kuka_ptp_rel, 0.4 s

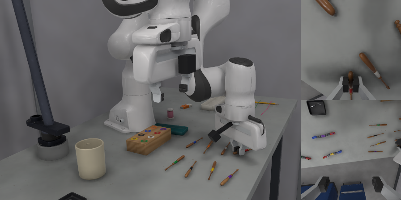R joints 36 6 5 119 -1 54 42, 485 13 1126, 0 0 -100, 0 100 0, 80. L joints -12 25 10 145 -25 10 86, 498 342 865, 1 0 -100, -90 43 0, 8. Camera 883 -529 1296, -62 73 -27, 77 64 -4

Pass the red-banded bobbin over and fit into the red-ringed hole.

R: PTP_REL {A1 -0.88, A2 2.76, A3 0.57, A4 -3.92, A5 5.10, A6 1.39, A7 -3.94}
L: PTP_REL {A1 -2.08, A2 -4.42, A3 1.72, A4 3.10, A5 -2.00, A6 -2.05, A7 -5.48}
L: GRIP(0.0)
